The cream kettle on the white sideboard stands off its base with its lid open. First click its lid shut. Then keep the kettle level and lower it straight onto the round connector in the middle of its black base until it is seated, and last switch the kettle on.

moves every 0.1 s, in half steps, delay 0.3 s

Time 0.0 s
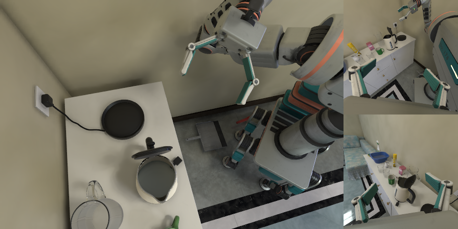C565 R529599312460538416409471530144e546650402 L670597258419552527547530583144e750631199

hold
R492502494496500506500
R481506485488502512500
R467512477479502521500
R455516468471502527500
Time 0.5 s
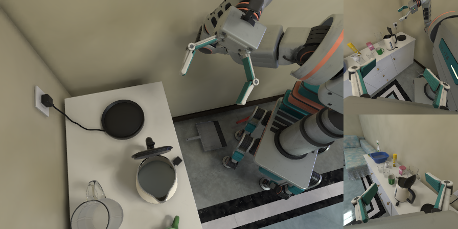C565 R529599312460538416409471530144e546650402 L670597258419552527547530583144e750631199

R449518466467502533500
R447518464465504535500
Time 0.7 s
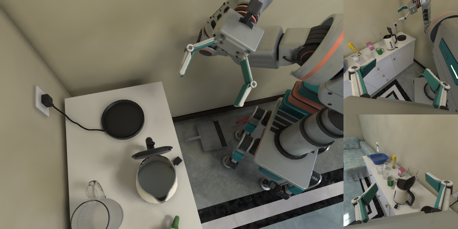C565 R527600310459533415410469532144e547653402 L670597258419552527547530583144e750631199

R447518464465506535500
R447516466465508533500
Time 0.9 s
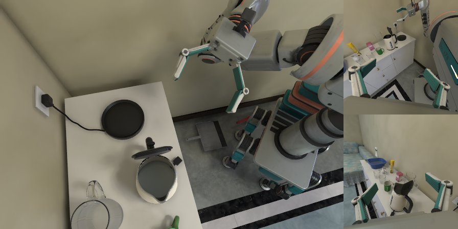C565 R523601307456522413413465535144e551662399 L670597258419552527547530583144e750631199

R445514470465510533500
R445514474465514531500
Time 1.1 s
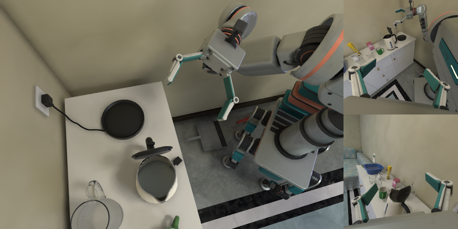C565 R519603304454508412418460540144e557673394 L670597258419552527547530583144e750631199

R443512478465516529500
R443510480465518529500e582558399
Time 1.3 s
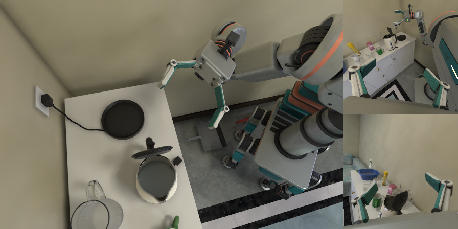C565 R513604301451491413424456547144e568687383 L670597258419552527547530583144e750631199

R443508484465520529500
R442506490465522527500
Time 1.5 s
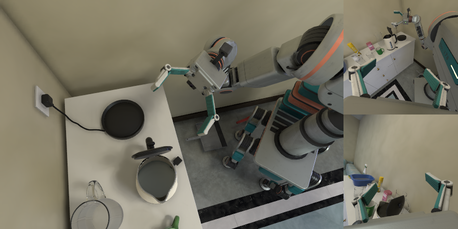C565 R509605299449481416429455553144e572691380 L670597258419552527547530583144e750631199

R440504496465524525500
R440500504465524523500
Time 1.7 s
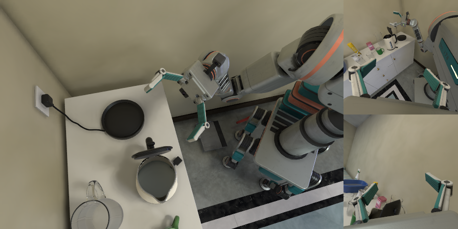C565 R503606297447465423437455563144e582698367 L670597258419552527547530583144e750631199

R440498510465526519500
R441496518467524515500e501500468
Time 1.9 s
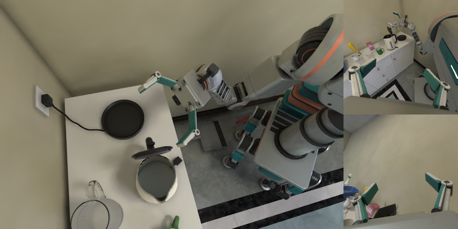C565 R499606296446456428443457570144e585699364 L670597258419552527547530583144e750631199

R443496522471524513500e504496438
R439492534470526509500
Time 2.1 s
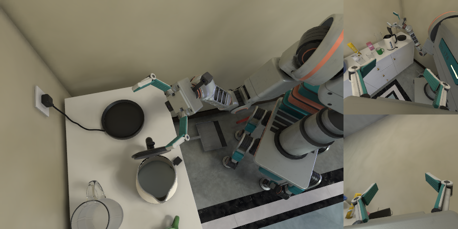C565 R494606296445446437451460578144e588700360 L670597258419552527547530583144e750631199

R432486547466528509500
R429480565462526503500
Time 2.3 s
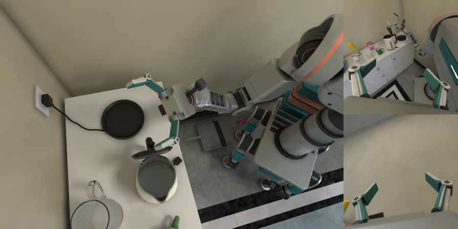C565 R489606298443438447458466584144e588700358 L670597258419552527547530583144e750631199

R427478579460524498500
R429480589458520490500e477456411
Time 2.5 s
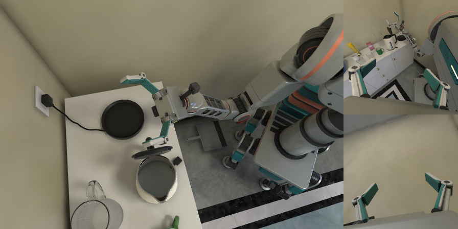C565 R484605301441432457465473590144e588699350 L670597258419552527547530583144e750631199

R433486589457514484500e474466445
R443502580459506478500
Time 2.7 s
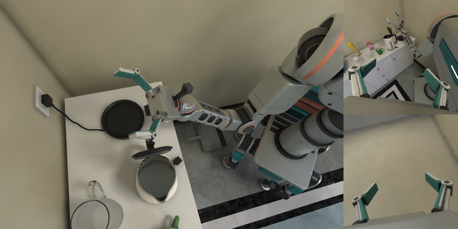C565 R476603308439426472474486596144e589694330 L670597258419552527547530583144e750631199

R451518566459500472500
R468540545463494469500
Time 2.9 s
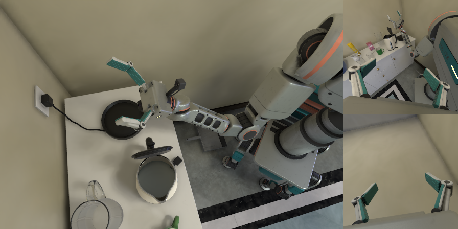C565 R471602314436425482477496597144e588692326 L670597258419552527546530583144e750631199

R483556523467492469500
R494550510477492477500
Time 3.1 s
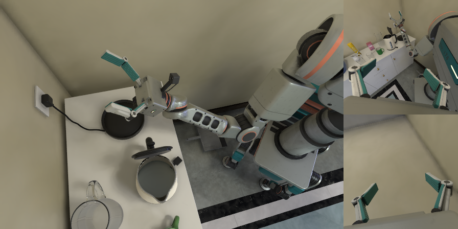C565 R466602320431428491479509597144e585690323 L670597258419552527546530583144e750631199

R498530504
hold
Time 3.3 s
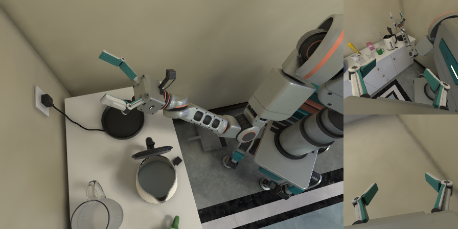C565 R463605324425434497478522595144e585690324 L670597258419552527547530583144e750631199

Re504496492
R502512494498500494460
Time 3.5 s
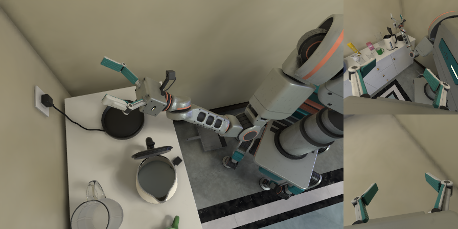C565 R463610325420439500477529593144e588692326 L670597258419552527547530583144e750631199

R515546481495494482460e517534571
R531582467491490470460e527556625
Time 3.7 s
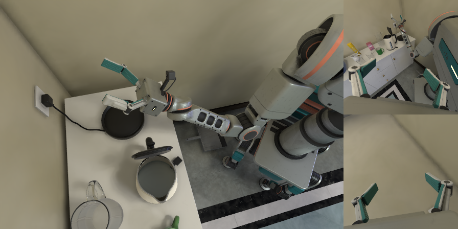C565 R463611325420440500477531592144e588692326 L670597258419552527547530583144e750631199

R550604458493488462460e539556640
R558600452498488458460e542540616
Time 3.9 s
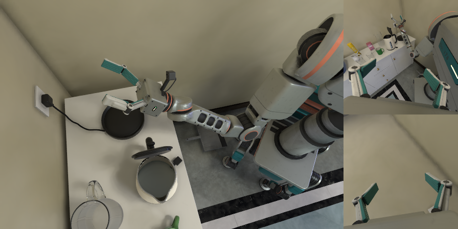C565 R463612324419442500478531592135e589692326 L670597258419552527547530583144e750631199

R562584452504486456460
R558564458508486454460
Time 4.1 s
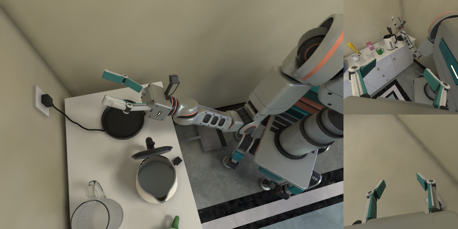C565 R466619322414450499478536591098e591697335 L670597258419552527547530583144e750631199

R551544464510486452468
R547528468512486452471
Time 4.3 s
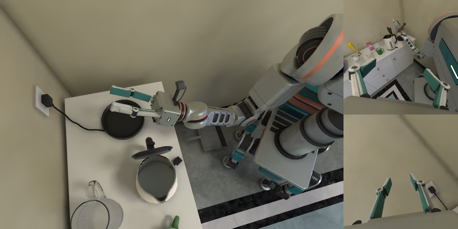C565 R471628317408461496480539590051e594701345 L670597258419552527547530583144e750631199

R543516470514486454500
R539508473514486454495
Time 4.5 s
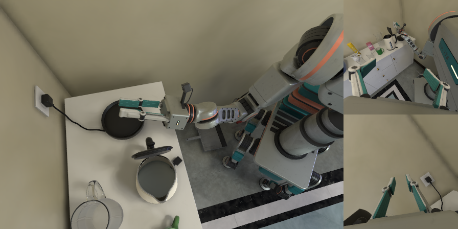C565 R477634314403477491482540590016e596702354 L670597258419552527547530583144e750631199

R535504475514486454500
R533500475514486454500
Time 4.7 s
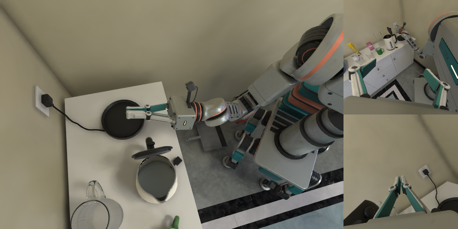C565 R480635312402487488483539590003e596702354 L670597258419552527547530583144e750631199

R531496475516486455500
R531492477516486455500
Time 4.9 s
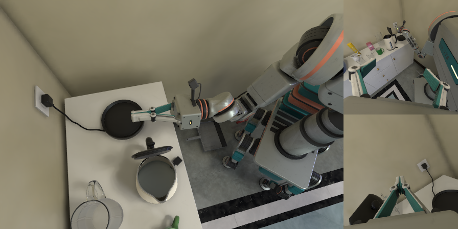C565 R484636310401501483485538591000e593701352 L670597258419552527547530583144e750631199

R529492477516486455500e462418338
R529490479516488457500e470404339
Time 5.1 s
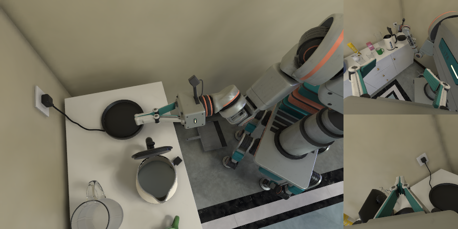C565 R486636307403514480486536592000e590699345 L670597258419552527547530583144e750631199

R525492481514490460500
R519492485511492470500
